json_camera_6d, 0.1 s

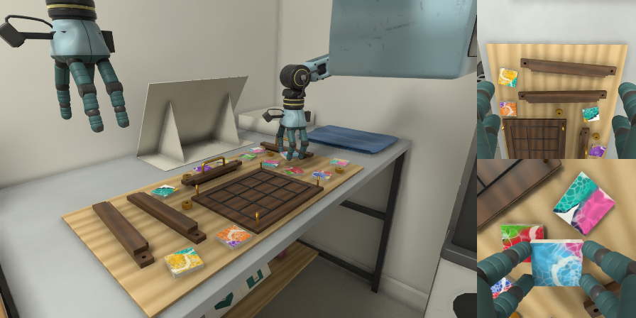R 160 -21 857, 1 94 34, -23 -33 92, 44, tips 19 -30 131, 19 31 131, -19 31 131, -19 -30 131. L -230 -69 443, 1 94 34, -72 -23 65, 112, tips 19 66 131, 19 -66 131, -19 -66 131, -19 66 131. Base. Camera 332, -1 -94 -34
{"right": {"position": [0.160, -0.021, 0.857], "rotation": [-0.974, 0.087, -0.210, -0.227, -0.327, 0.917], "gripper": 0.044, "thumb": [0.019, -0.030, 0.131], "index": [0.019, 0.031, 0.131], "middle": [-0.019, 0.031, 0.131], "ring": [-0.019, -0.030, 0.131]}, "left": {"position": [-0.230, -0.069, 0.443], "rotation": [-0.691, 0.255, -0.676, -0.723, -0.227, 0.653], "gripper": 0.112, "thumb": [0.019, 0.066, 0.131], "index": [0.019, -0.066, 0.131], "middle": [-0.019, -0.066, 0.131], "ring": [-0.019, 0.066, 0.131]}, "base": [0.000, 0.000, 0.000]}

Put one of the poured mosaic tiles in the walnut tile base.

{"right": {"position": [0.131, -0.013, 0.831], "rotation": [-0.941, -0.103, 0.322, 0.338, -0.323, 0.884], "gripper": 0.030, "thumb": [0.019, -0.017, 0.128], "index": [0.019, 0.011, 0.126], "middle": [-0.019, 0.011, 0.126], "ring": [-0.019, -0.012, 0.126]}, "left": {"position": [-0.230, -0.069, 0.443], "rotation": [-0.691, 0.256, -0.676, -0.723, -0.226, 0.653], "gripper": 0.112, "thumb": [0.019, 0.066, 0.131], "index": [0.019, -0.066, 0.131], "middle": [-0.019, -0.066, 0.131], "ring": [-0.019, 0.066, 0.131]}, "base": [0.000, 0.000, 0.000]}
